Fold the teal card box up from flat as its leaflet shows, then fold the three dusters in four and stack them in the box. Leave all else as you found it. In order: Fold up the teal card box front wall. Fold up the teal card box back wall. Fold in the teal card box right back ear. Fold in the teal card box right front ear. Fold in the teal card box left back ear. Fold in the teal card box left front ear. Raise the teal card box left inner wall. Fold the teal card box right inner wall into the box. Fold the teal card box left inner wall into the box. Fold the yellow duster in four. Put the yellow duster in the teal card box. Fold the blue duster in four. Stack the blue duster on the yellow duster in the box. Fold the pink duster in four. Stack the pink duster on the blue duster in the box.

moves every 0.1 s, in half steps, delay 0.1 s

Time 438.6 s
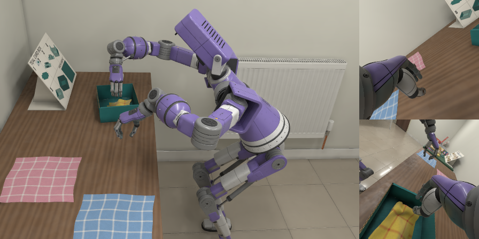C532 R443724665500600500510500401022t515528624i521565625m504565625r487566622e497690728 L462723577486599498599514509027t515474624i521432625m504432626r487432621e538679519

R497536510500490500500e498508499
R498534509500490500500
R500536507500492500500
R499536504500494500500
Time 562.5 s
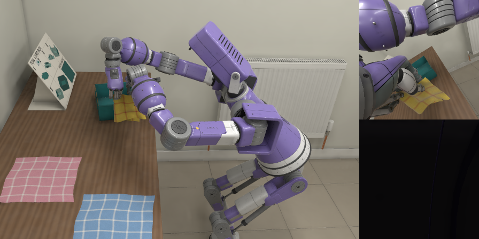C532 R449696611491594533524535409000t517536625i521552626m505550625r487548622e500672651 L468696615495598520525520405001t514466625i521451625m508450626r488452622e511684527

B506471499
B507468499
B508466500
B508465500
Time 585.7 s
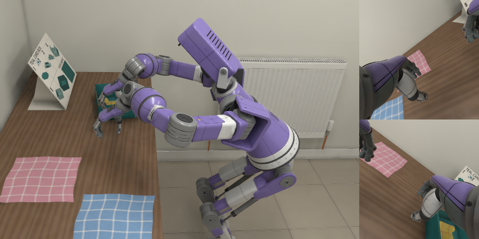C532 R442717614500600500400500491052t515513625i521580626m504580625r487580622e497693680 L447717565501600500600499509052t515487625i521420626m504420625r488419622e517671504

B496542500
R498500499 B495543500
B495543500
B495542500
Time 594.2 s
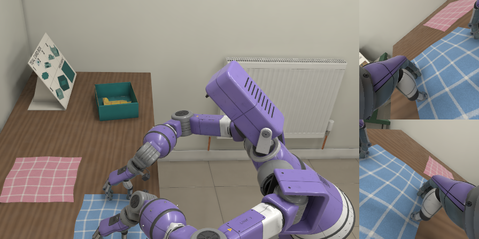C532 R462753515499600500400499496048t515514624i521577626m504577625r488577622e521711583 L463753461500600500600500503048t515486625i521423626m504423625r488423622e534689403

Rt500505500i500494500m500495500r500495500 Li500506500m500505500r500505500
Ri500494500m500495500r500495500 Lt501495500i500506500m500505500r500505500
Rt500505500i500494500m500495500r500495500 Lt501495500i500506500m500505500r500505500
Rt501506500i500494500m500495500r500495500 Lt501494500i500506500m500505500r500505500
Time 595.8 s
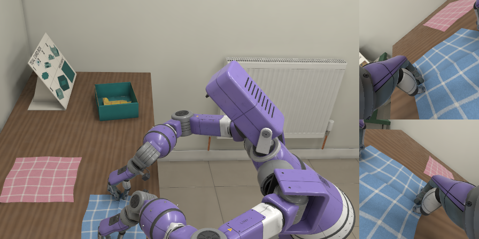C532 R462753514500600500400500496006t515531626i521550626m504553626r487548622e521711583 L463753461500600500600500503008t515469625i522447626m504447626r487449622e534689403

Rt500503499m500494500 Li499501499m500506499
R499510502t501513497i499494498m500498499 Lt500496499i499501499m500504499
Rt502525492i498487495m501495497 Lt501484496i499509497m500503498
Rt504536485i497481491m501493495 L501512498t502472490i499517493m501505496
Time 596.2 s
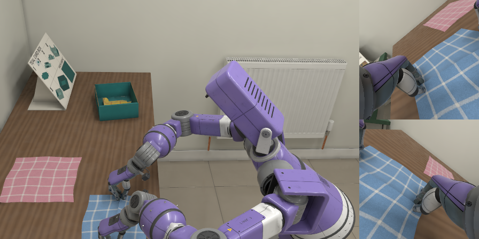C532 R462753514500600500400500496003t515532626i521549625m504550626r487547621e521711583 L463753461500600500600500503007t515470625i521448626m504450625r487453622e534689403

Rt504538483i497480490m501491494 Lt503465485i498521490m501508495
Rt504530485m500492496
hold
Li499520491
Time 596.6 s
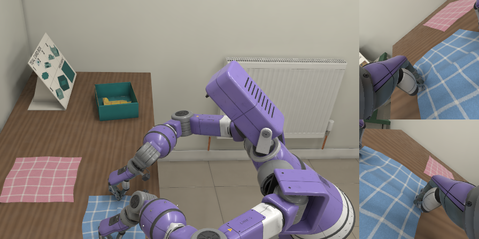C532 R462753514500600500400500496000t513544622i522547625m503546624r487547621e521711583 L463753461500600500600500503000t517465624i521451625m505452624r487453622e534689403

Lt502469486m500507497
Rt506527486
Lt503467485i498520490m500508496
R499506502 L500510500
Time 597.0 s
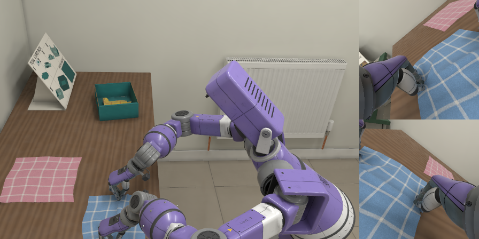C532 R462753515499600500400499496000t513545622i522547625m503546624r487547621e521711583 L463753461500600500600500503000t516465624i521451625m503453624r487453622e534689403

R499500502 L500504500
R499492502501502498500 L500496500
R497480500 L500486500
R498472499m502493496 L500474500i497521489
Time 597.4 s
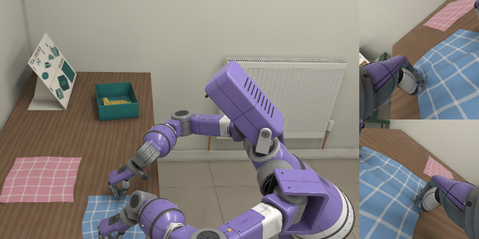C532 R462751515500600500400500497000t513546622i522547625m503546624r487547621e520710583 L463752461500600500600500503000t517464624i521450625m502453624r487453622e534688403

R498468499 L500468500500498500500t503467485
R498468499i496481490 L500468500
R497468500 L498468499
R497468500498498499500t504512495i498492496m502499499r500504500 L498468499m503508496
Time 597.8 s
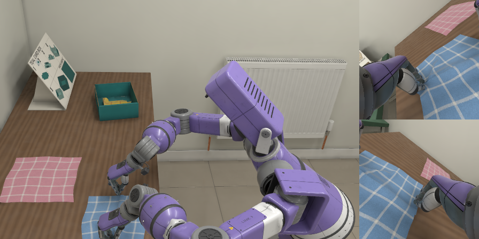C532 R461745515500600500400500497000t513546622i522547625m503546624r487547621e520708583 L463746461500600500600500504000t517464624i522450626m502453624r487453622e534686403

R498470499 L497470500500498500500
R496468499t505524488i497485492m502495497 L497468500e499478504
R496468499500498500500t504523488i497484492 L497468500
R496470499t503514493i498490495m500497498 L498470499i496522489
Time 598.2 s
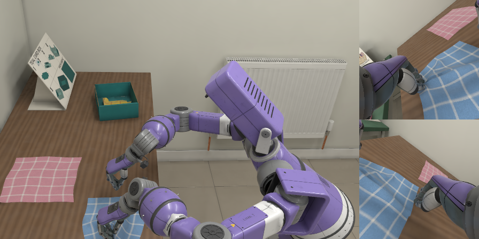C532 R461738515501600500400501496000t514546622i522550625m505548625r487551621e519704582 L463738461500600500600500504000t518464624i522449626m508452625r487453622e535682403

R496470499t501505497i499495498m499500499 L497468500500498500500
R496468499t500496501i499499500m499502501 L497470500
R494468501500498500500t500496500i500499500e494474495 L497468500
R494470501e495478496 L497468498500498500500
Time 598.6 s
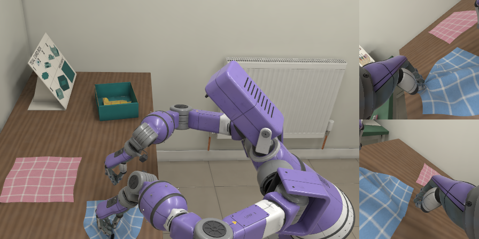C532 R460731514501600500400501495000t514543622i522551626m503549625r487551621e518701582 L462732461500600500600500505000t518463624i522449626m508452625r487453622e535679403

R493468500t500499500m500501500e497484498 L496468499
R494470498500498500500e495484494 L497470500
R493468500 L497468500500498500500
R493470500t501501500i499499500 L497470500
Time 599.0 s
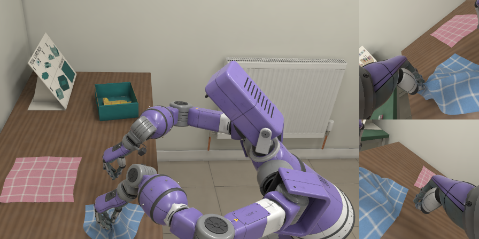C532 R458725514501600500400501494000t513542622i523550625m503550625r487551621e517697581 L462725461500600500600500507000t518463624i522449626m508452625r487453622e535676404

R493468500500498500500m500499500 L496468499
R493470500 L496470499
R493476500 L496476499
R496482499 L497484500500498500500
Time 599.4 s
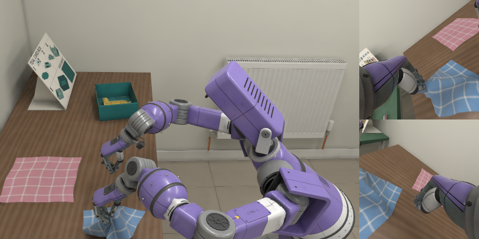C532 R457719514501600500400501493000t513542623i522550626m503550625r487551621e516695579 L461719461500600500600500507000t518463624i522449626m508452625r487453622e535674405

Rm501499499 L497490500
L500496500
hold
Rt501502500
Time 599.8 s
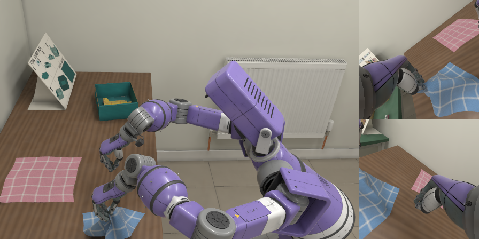C532 R457717514501600500400501493000t513542623i522550626m504550625r487551621e516694579 L461718461500600500600500508000t518463624i522449626m508452625r487453622e535673405

hold
hold
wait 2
R504500501493500500500t501501500 L502490501
R509500504486502499500t501496500i500504500m500504500r500505501 L505480504503500500500e506484499
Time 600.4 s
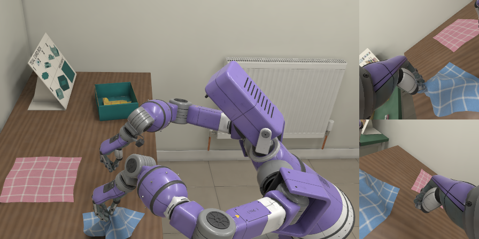C532 R457717514501600500400501493000t513542623i522550626m504550625r487551621e516694579 L461718461500600500600500508000t518463624i522449626m508452625r487453622e535673405

R514500508477502500500t501487501i501514501m500510500r500512501 L508466506507500500500
R520498507470502500500t501481501i501516500m500522503r500516500 L512460507509500502500
R521500508468504499500t501485501i499517499m500516500r500511499 L514456505509500502500
R521502508468504499500m500510499r500509500 L514456505509498502500
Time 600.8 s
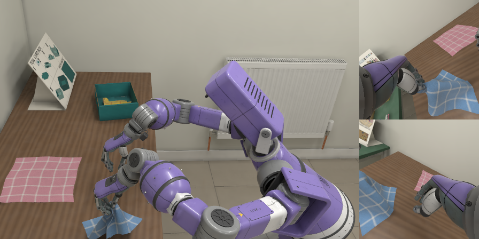C532 R460717515501598482400500495022t514527624i522563626m504566627r487565622e519697585 L463710462499600505600500508000t518463624i522449626m508452625r487453622e536671404

R521502508468504499500r500506500 L512454507510498500500
R521502508467502498500 L514454508508500499500
R522502507467502498500 L514456508507500500500
R521502508466504499500e540520543 L512456507509500502500
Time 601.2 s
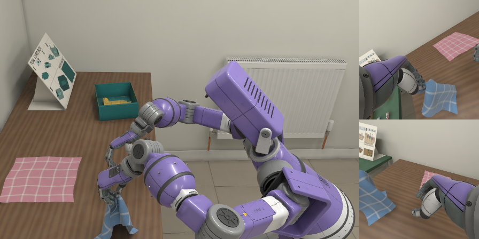C532 R465717516501590457400500497034t515522624i521571626m504571625r487572621e527705596 L466700464499599512600500509000t518463624i522449626m508452625r487453622e539667403

R520502507467504500500 L514456505510500500500
R519504504467504500500 L514456505510500500500
R520506503467504500500 L514456508512500501500e511486496
R519504504467502500500 L512458507512500501500e514482495
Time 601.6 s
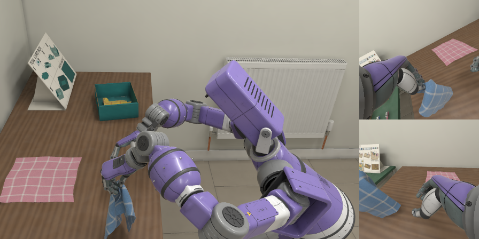C532 R469717516499577437400499501034t515522624i521571626m504571625r487572621e536709604 L469691466498598520600500509000t518463624i522449626m508452625r487453622e541665402

R520504503467502500500 L512458507512500501500e511486496
R520504500467504500500 L512458507512500501500
R520504497467504500500 L512458507513500500500
R518506496467504500500 L514458508513500500500
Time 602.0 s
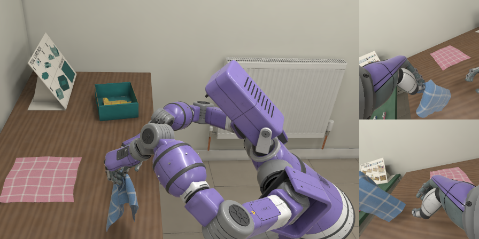C532 R473717516497562422400499503034t515522624i521571626m504571625r487572621e543712608 L471683468497596527600500509000t518463624i522449626m508452625r487453622e542663402

R518504496469504502500 L514458508512500501500
R519504494467504500500 L514458508513500502500
R519504492467504500500 L514460508512500501500
R517506490469504502500 L512462507512500501500e496504502
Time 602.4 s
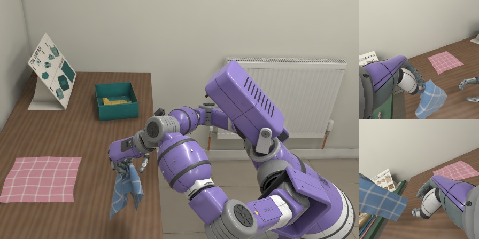C532 R477717514494540408400500506034t515522624i521571626m504571625r487572621e552717612 L474672470496593537600500509000t518463624i522449626m508452625r487453622e544661401

R516506492474502501500 L510468507510500500500
R512504494480502500500 L506478505507500500500
R505500496489502502500 L503488502
L503496500
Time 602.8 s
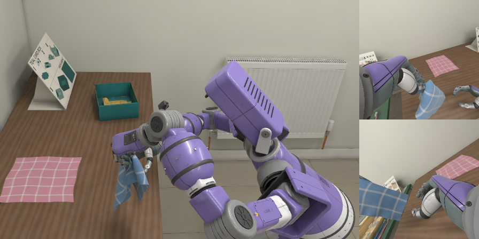C532 R480718512492526404400500508034t515522624i521571626m504571625r487572621e556722612 L476667471496591541600500509000t518463624i522449626m508452625r487453622e543661401

hold
L500500500
hold
hold
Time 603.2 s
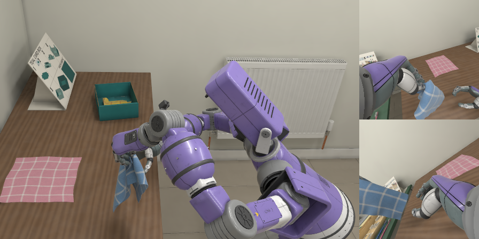C532 R480718512492526404400500508034t515522624i521571626m504571625r487572621e556722612 L476667471496591541600500509000t518463624i522449626m508452625r487453622e543661401

hold
hold
hold
hold
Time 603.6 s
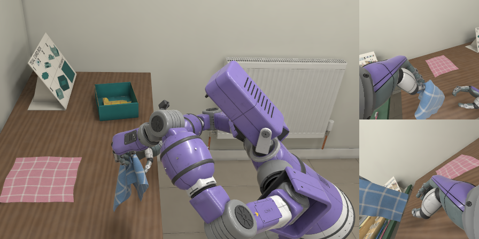C532 R480718512492526404400500508034t515522624i521571626m504571625r487572621e556722612 L476667471496591541600500509000t518463624i522449626m508452625r487453622e543661401

hold
hold
hold
hold
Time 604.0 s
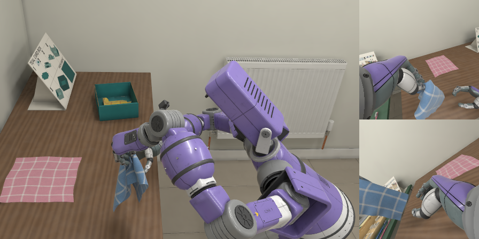C532 R480718512492526404400500508034t515522624i521571626m504571625r487572621e556722612 L476667471496591541600500509000t518463624i522449626m508452625r487453622e543661401

hold
hold
R501500498500502500500e500500500 L502498501502492501500
R501500498497506500500e502510497 L502498501502484501500
R504500495496510502500 L504496501500476500500e497494508
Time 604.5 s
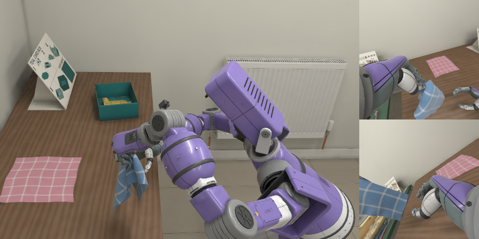C532 R480718512490525404401499510034t515522624i521571626m504571625r487572621e556723612 L476667471493591542599501514000t518463624i522449626m508452625r487453622e544660401

R502502494493514502500 L506496502500470500500
R502500494493514502500 L506496502500468500500e491490516
R502500494493514502500 L506496502500468500500
R502498494493516502500 L505498504500468500500
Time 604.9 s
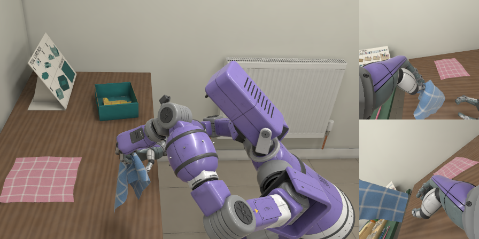C532 R480717511481521404402499519034t515522624i521571626m504571625r487572621e557730609 L477666471485591540594501533000t518463624i522449626m508452625r487453622e543659403

R502500494493516502500 L505496504500466500500
R502500494493516502500 L505496504500466500500
R502500494493514502500 L505496504500466500500
R503500492493514502500 L505496504500466500500
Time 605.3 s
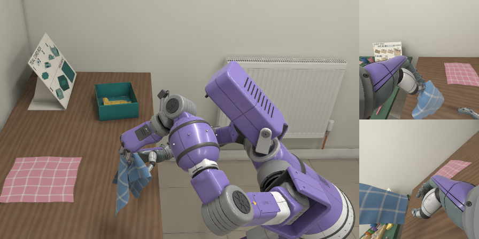C532 R480717510470516406405498530034t515522624i521571626m504571625r487572621e560740602 L477666472476591535583500555000t518463624i522449626m508452625r487453622e542655407

R502500494493516502500 L506496502500466500500
R502500494493516502500 L505496504500468500500e497474530
R502500494493514502500 L505496504498468499500
R502498494492514504500 L505496504498468499500
